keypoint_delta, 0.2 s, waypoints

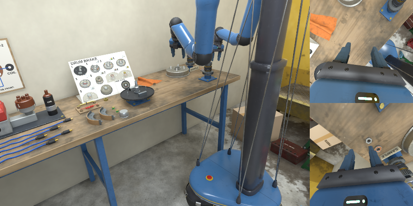R 469 450 1719, -6 99 16, -100 -5 -8, 43. L 134 319 1398, 8 92 38, 90 10 -43, 62. Base. Camera 569, -3 43 90, 100 8 0

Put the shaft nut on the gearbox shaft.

R483519515501499505510505467 L468496467483504512476497492 B500500500
